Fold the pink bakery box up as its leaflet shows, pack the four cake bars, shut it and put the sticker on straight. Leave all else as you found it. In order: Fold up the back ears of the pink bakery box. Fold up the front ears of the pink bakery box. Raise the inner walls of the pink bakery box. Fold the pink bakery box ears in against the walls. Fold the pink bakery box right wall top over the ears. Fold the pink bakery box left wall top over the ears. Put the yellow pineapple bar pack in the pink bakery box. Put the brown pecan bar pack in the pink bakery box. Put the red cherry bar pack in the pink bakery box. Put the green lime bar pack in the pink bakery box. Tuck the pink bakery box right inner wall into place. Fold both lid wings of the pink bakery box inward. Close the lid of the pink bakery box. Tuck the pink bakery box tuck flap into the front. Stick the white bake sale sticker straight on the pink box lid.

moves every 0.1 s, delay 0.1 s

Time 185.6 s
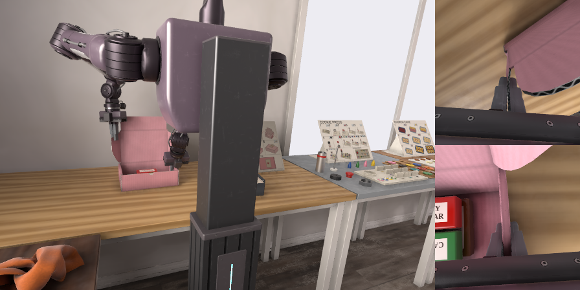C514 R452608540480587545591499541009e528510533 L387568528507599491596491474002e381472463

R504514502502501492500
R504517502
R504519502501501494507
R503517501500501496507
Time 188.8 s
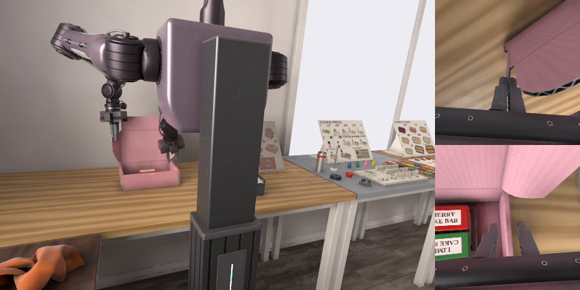C514 R450589540503585553588473539030e509499528 L388568528507599491596491473002e381472464

R497489499505500490500e463475480
R500494499503500494500
hold
R502500500
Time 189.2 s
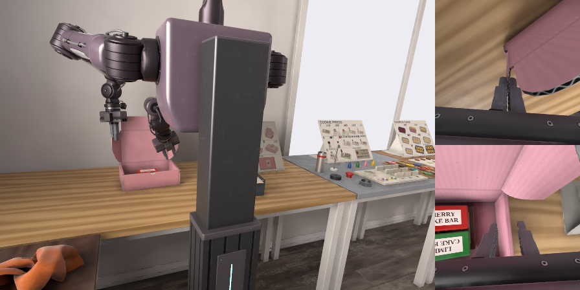C514 R449587539511581557585462537030e499492523 L388568528507599491596491473002e381472464

hold
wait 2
R502499499
hold
hold
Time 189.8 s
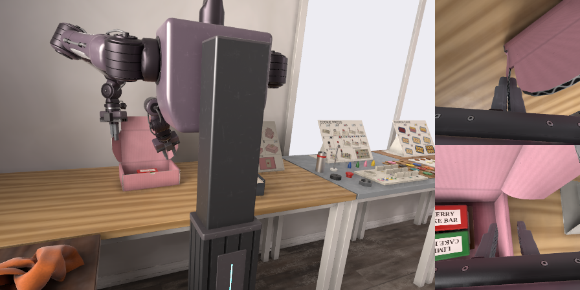C514 R449587539511581557585463537030e499492523 L388568528507599491596491473002e381472464

hold
R507502504500499500471e503494503
R511505508500498501500e505491504
R508509507500498501500e502497501
R504512501500499500500
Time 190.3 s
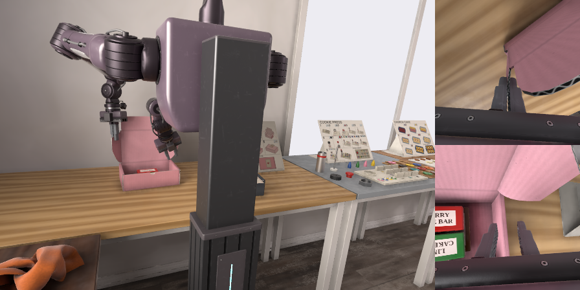C514 R451588542509581557584463539030e500490524 L388568528507599491596491473002e381472464

R501511499
R501510499
R501507500
R501505500
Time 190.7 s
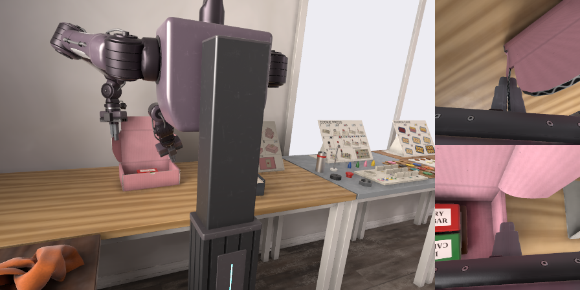C514 R452593542509581558584463539000e499492523 L388568528507599491596491473002e381472464

R501504499
R502503499
hold
hold
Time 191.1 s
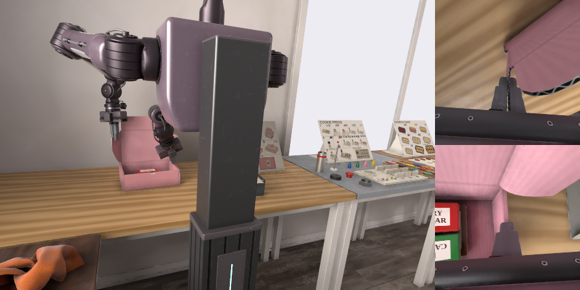C514 R451595542509581558584463539000e499493523 L388568528507599491596491473002e381472464

R502504499
R502506499
R502509499
R502511499
hold
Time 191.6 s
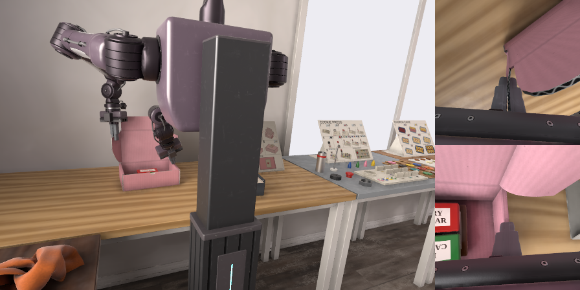C514 R451595542509580559584462539000e499494522 L388568528507599492596491473002e381472464

hold
R503504500
R503498500
R502490499
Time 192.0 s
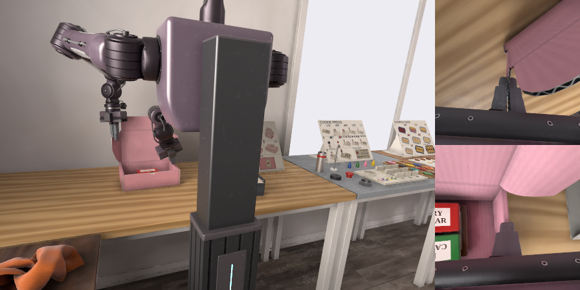C514 R451595542509581558584462539000e499493523 L388568528507599491596490473002e382472464

R502484499
R501488498
hold
hold
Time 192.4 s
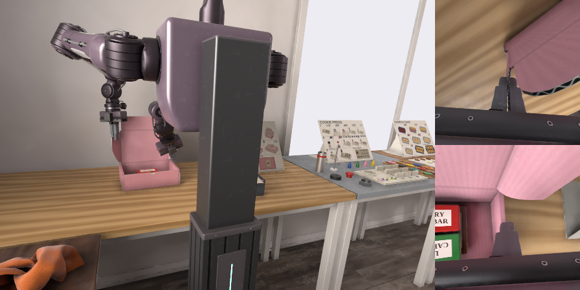C514 R452590542509581558584463539000e500491524 L388568528507599491596491473002e381472464

hold
R503494497497500506511
R506485496493499512540e531481522
R516472501488493513500e555466529
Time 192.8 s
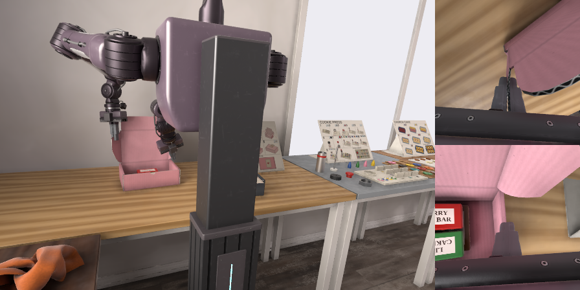C514 R452589541504584555586469541000e503489525 L388568528508599491596490473002e381472464

R524462504484486511500e580460529
R524453507481480508500e585462518 L503500498501500500500
R519447512480476503500 L504501495503500501500
R506449518483473494500 L503501493504500501500
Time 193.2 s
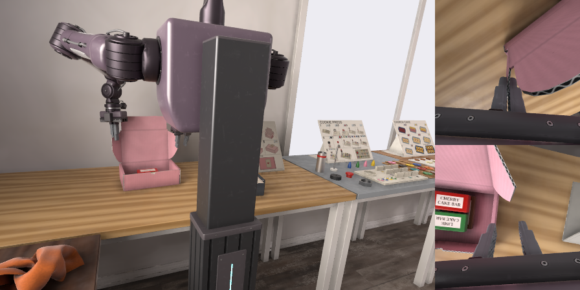C514 R462568545481595526573496568040e541470536 L388568527506600494596492473002e380472461

R491456524487470485500 L502502493504500501500
R478472521488473484500 L501502494504500501500
R472491513488480489500 L501502494504500501500
R480501506491488494500 L501502495503499500500
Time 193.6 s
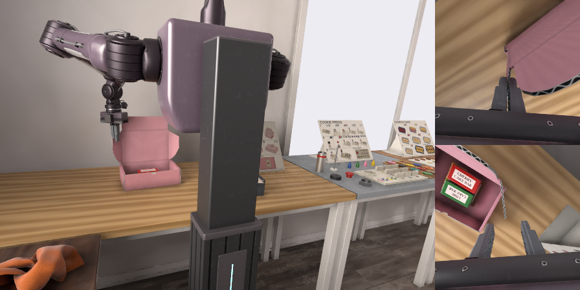C514 R454556554495600502541501591040e527463532 L389568525504600501596497473002e376472455

R493500502 L502501497501499500500
hold
R503499500
hold
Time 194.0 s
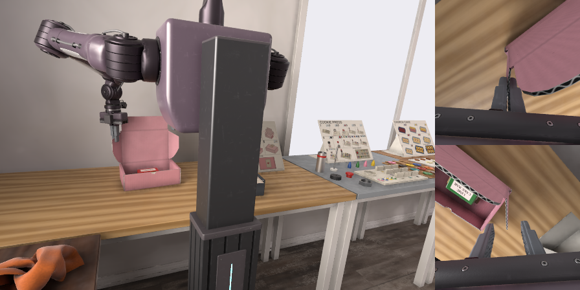C514 R452556554496600498537503593040e522464531 L390568525503600502596498473002e376472454

R500501499500501500490
R499507499501504500500
R499515499502507500478
R500519499501505500500
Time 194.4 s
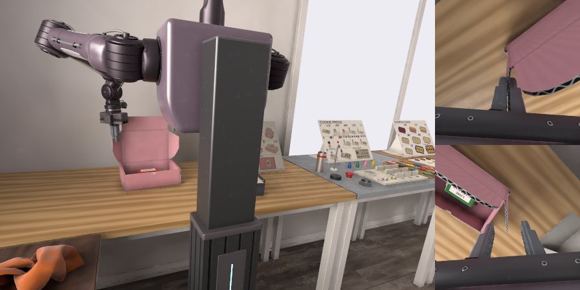C514 R451559554497600500542502591039e522466532 L390568525503600502596497473002e375472454

R501520499501502500473
R500517499
R500513499
R501508500
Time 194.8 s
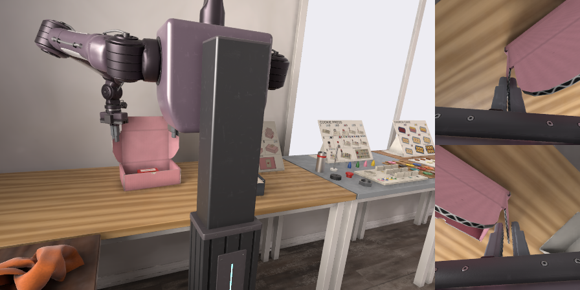C514 R451567554497600501544501590012e520470532 L390568525503600502596498473002e375472454

R502504499
R502501499
hold
hold
R501500500500500500488
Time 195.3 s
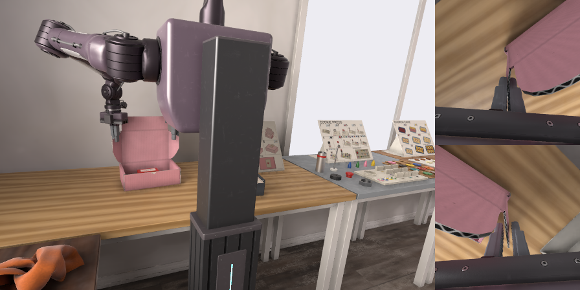C514 R451568554497600501544501590012e520471533 L390568525503600502596498473002e375472454

hold
R501499499
hold
hold
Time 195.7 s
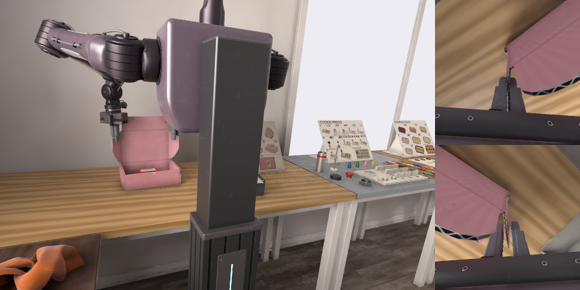C514 R451568554497600501544501590003e520471533 L390568525503600502596497473002e375472454

hold
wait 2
R501500496501507501500 L504501497501492501500
R501500492502514502500 L508502495503485501500
R500500491503516502500 L509502495504482501500
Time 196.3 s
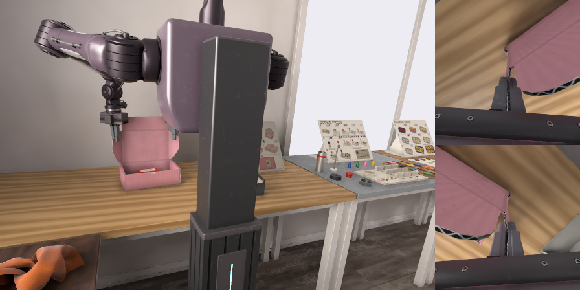C514 R451569553496600502551500586002e522472533 L391568524502600504598499481002e374473452

R500500492503517501500 L509502495503482501500
R499500492502517501500 L509502496503482501500
R499501492502516502500e498502500 L509502497503482500500
R499501492502516502500 L509502497503482500500
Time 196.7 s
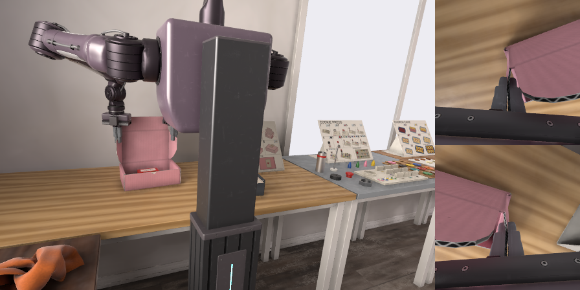C514 R450569550494599508571498570002e523473534 L394569522498600509600501509002e373475450

R499500493502516502500 L508503497504482500500
R498500493502517502500 L508503497504482500500
R498500493501517502500 L508503498504482500500
R498501494501516503500 L508503499504482500500e501503503
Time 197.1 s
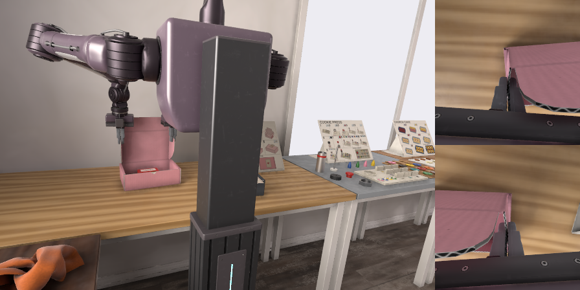C514 R448570547493599514587499549002e522475534 L397569522495599513593500536002e372477449

R499501494501516503500 L508503499504482500500e501502503
R498501494501516503500 L508503499504482499500e501503503
R498500495501515503500 L507502500504483499500
R499499496500509502500 L505502500503490500500
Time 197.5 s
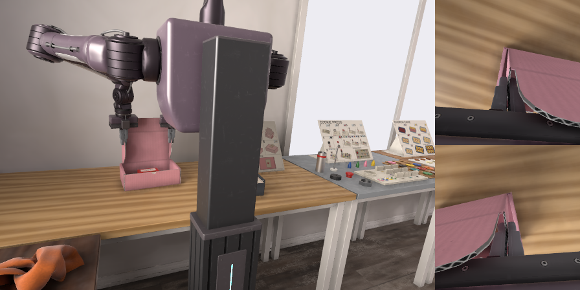C514 R447570545492598519596503526002e521477534 L400570522491598517580497559002e372477449

hold
R501499499499501500500
hold
hold
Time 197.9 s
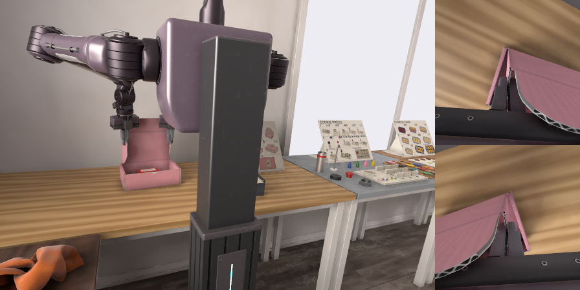C514 R447571544492598520598504521002e521477534 L401570522490598518577496564002e372477449

hold
hold
R504502493505500502500 L503505494507500503500
R506506488512500505500 L505509489513500506500
R508508486514499506500 L507511486514500507500
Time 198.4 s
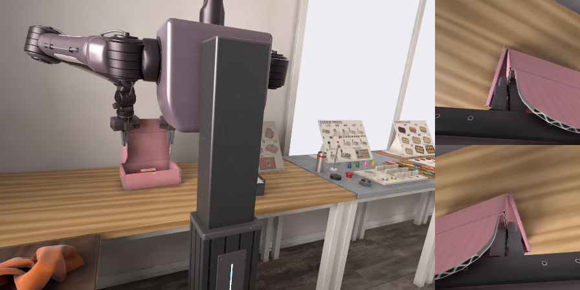C514 R448572542488595530598506521002e523477535 L402572520486595528577493563002e370479445

R507509487513499506500 L507511487514500506500
R507510488513499506500 L506512488513501507500
R507511489513497505500 L505512489512503508500
R506509491511496503500 L504511490510504507500
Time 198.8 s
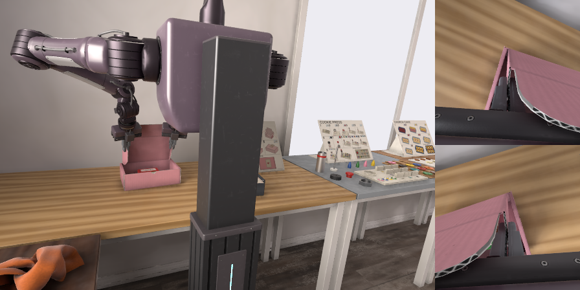C514 R450577537478584549596510526002e522480535 L404576515476585547580489559002e368484437

R505507493509496502500 L503509492508504506500
R505506494508496501500e490502497 L503509492506504505500
R505506494508496501500 L503509493506504505500e498510485
R505507495508495500500 L502509493506505507500e499510486
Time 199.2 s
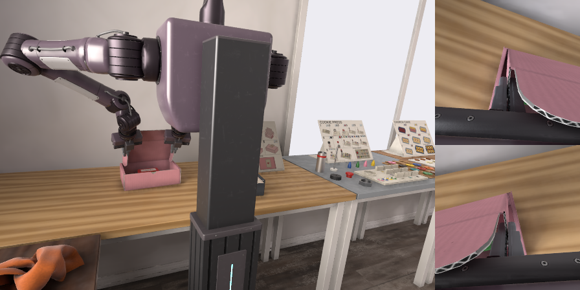C514 R452580535472575560594508533002e517482533 L405580512471576559584490553002e366488430

R505508495509495499500 L503510494505506507500
R505507495508495499500 L501509494504505507500
R503503497505496499500 L500506495502503505500
hold
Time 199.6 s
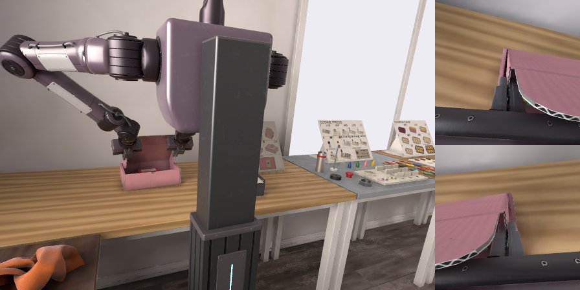C514 R454583534469568566592503540002e512485531 L405583510468568566588495547002e367488431

R501499499500500500500
hold
hold
R500499499500500500516
hold
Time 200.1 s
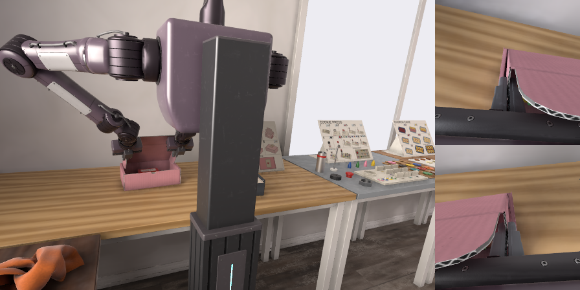C514 R454583534469568566592503540002e512486531 L405583510468568566588495547002e367488431

hold
R501499499
R505497498
R519484494499499498500
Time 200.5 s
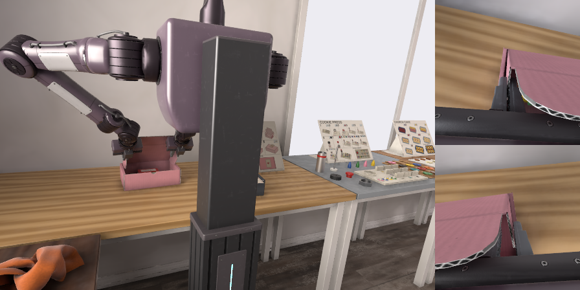C514 R454583534469568566592503540018e513485531 L405583510468568566588496547002e367488432

R536472492498498497540
R548475507494500496540
R551482522490506496540e568466512
R537483518484517498526e549476505
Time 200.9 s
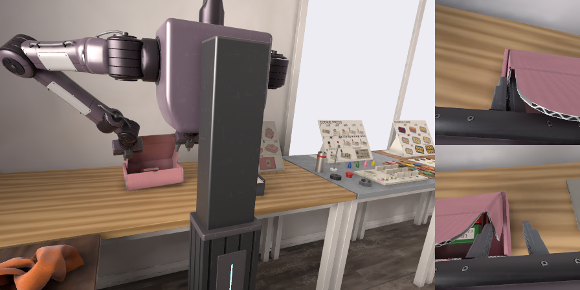C514 R468573534470574561591503541075e532474536 L407582510472568568590494543003e367488432

R521481510480527499500e524486500
R510478506479533499500e509481497
R508476506479535499500e505478495
R509474506480536500500e506478494
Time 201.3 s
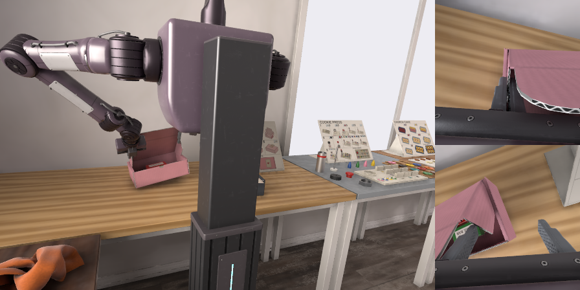C514 R470566535487591540599512506092e537466535 L410581512475568569589489544003e367488431

R511473507480538500504e507477493 L480510489496496508500
R512472509480540500500e508481494
R508471509481540499500e509492498
R481481490477532502500e494503501
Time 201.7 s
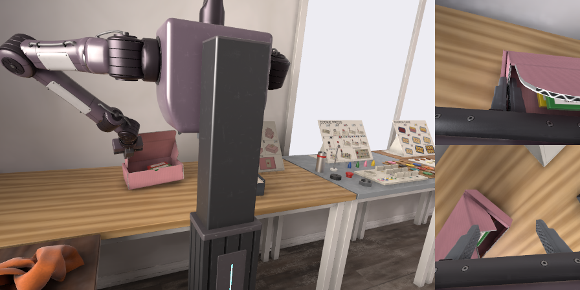C514 R471556535499599511588506453086e540459533 L405582510469567567588495547002e367487432

R466490481477530502500e479506500
R452497474478528502500e470515501
R443503470478526502500e465527502
R442512470481522503500e462534500
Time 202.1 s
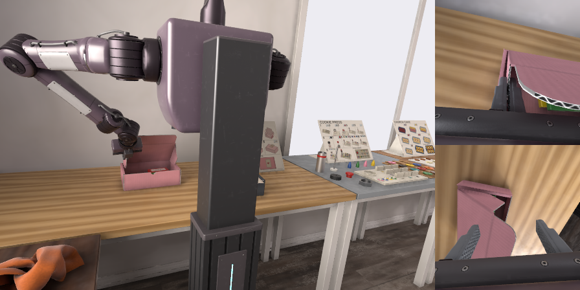C514 R453552526494597477559485421086e528466534 L405582510468567567588495547002e367488432

R448521474485517502500
R462527481491510502500
R478528489
R492522494
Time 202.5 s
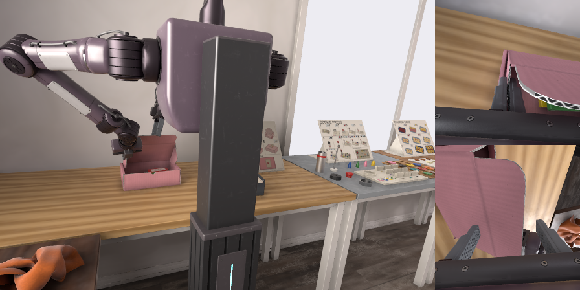C514 R433562516485591461541469414086e515479532 L405582510468567567588495546002e367487432

R500515496 L500505497498499500516
R503508498
hold
hold
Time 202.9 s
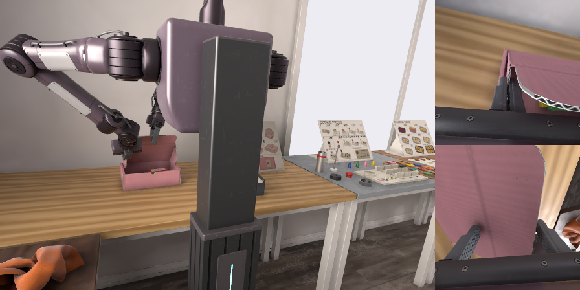C514 R432567514484591461542471414086e515482532 L405582510468567567588495547002e367488432

hold
hold
hold
hold
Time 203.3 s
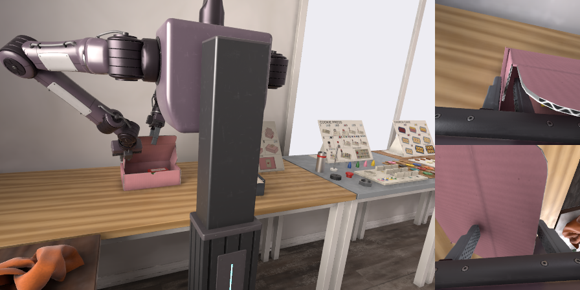C514 R432568515485591461542471414086e515482532 L405583510468568566588496547018e367488432

hold
L501499499
hold
L502493492499501500500e498501485
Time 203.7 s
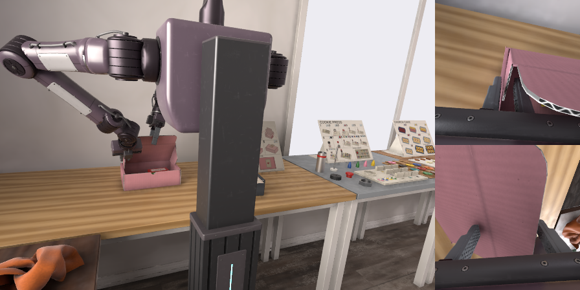C514 R432568515485591461542471414086e515482532 L405583510468568566588496547018e367488432

L504482480498502501500e496503464
L495478475496502502500e497503444
L476484477493501502500e502504437
L462490481490501502540e507502447
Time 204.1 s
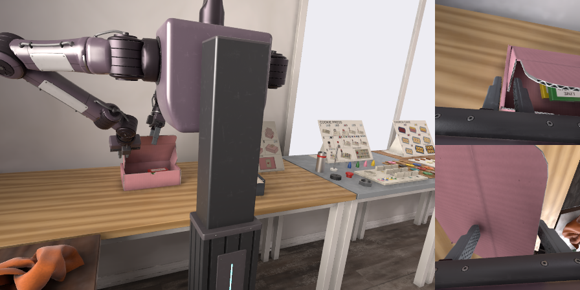C514 R432568515485591461542471414086e515482532 L403576502468571563589500545018e367490409

L460496496488502497540
R501500500 L464501513488501491540
L468504527487501487540
L473507539486501483540
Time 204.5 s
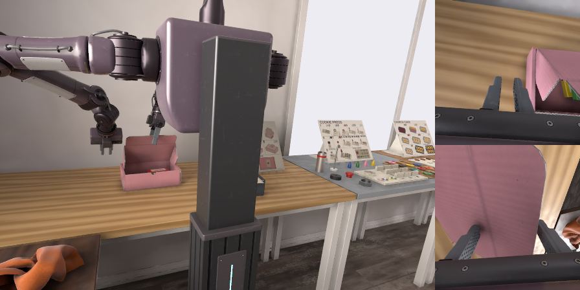C514 R432568514485591461542471414086e515482532 L385575503476583550590500543029e367488408

L483508549486501479540
L503510553488502479526e502496573
L521512554489503481500e511500578
L532514552490503483500e521507576
